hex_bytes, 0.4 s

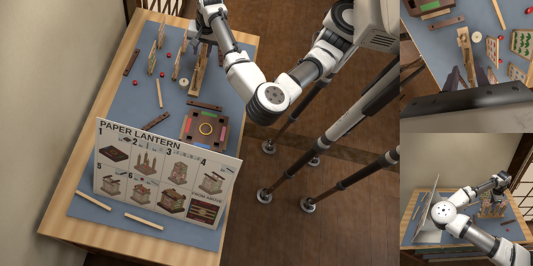R 91 869 740, 0 100 0, -98 0 20, 34. Base. Camera 1852, 9 90 43, 100 -10 0

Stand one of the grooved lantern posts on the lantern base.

7F081996D8008007E1AFF800800800
